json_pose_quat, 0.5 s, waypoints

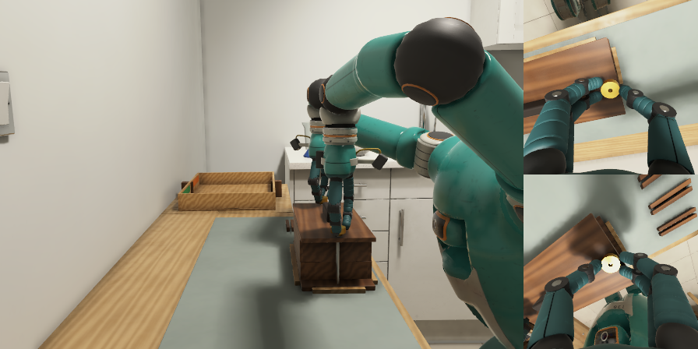R 389 -167 964, 0 0 -100, -50 -87 0, 24, tips 0 -21 146, 12 20 146, -12 20 146. L 388 86 964, 1 0 -100, 31 95 1, 23, tips 0 20 145, 12 -19 146, -12 -20 146. Base. Camera 512 904 1197, 2 -99 -17, -100 -1 -2
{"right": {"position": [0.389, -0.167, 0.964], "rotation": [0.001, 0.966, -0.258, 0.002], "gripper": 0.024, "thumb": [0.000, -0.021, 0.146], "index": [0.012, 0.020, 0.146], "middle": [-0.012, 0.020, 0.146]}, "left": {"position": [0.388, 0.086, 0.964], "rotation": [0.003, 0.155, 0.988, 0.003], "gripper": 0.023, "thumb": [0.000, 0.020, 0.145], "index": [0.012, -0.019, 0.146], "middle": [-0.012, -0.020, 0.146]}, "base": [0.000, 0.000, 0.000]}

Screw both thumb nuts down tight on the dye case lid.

{"right": {"position": [0.390, -0.167, 0.962], "rotation": [0.002, 0.955, -0.296, 0.002], "gripper": 0.020, "index": [0.012, 0.011, 0.147], "middle": [-0.012, 0.019, 0.147]}, "left": {"position": [0.388, 0.086, 0.963], "rotation": [0.004, 0.196, 0.981, 0.002], "gripper": 0.004, "thumb": [0.000, 0.010, 0.142], "index": [0.012, -0.013, 0.145], "middle": [-0.012, -0.013, 0.145]}, "base": [-0.001, 0.000, 0.000]}
